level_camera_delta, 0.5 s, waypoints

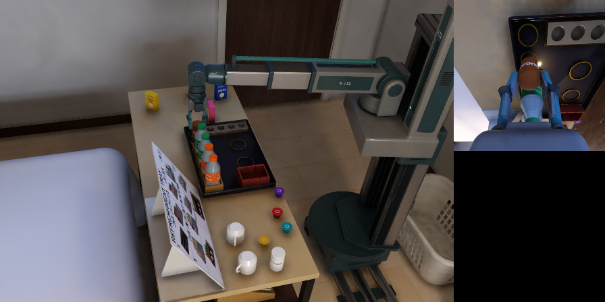R -76 1113 1440, 0 100 0, 97 0 24, 41. Base. Camera 1225, 2 66 75, 100 -4 0

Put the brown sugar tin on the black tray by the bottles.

R500523500500500500495
